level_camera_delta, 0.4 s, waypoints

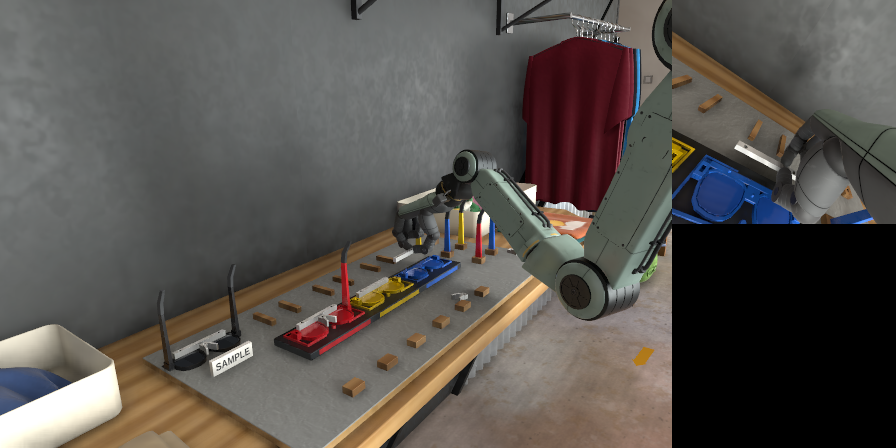R 164 383 1130, -9 99 8, -67 -12 73, 0, tips 22 43 128, 25 65 131, 8 54 76, -13 52 68. Base. Camera 436, -1 26 97, 100 5 0

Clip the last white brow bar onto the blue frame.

R517501485499500500500t501506497i501493496m500500500r500499501 B500500500
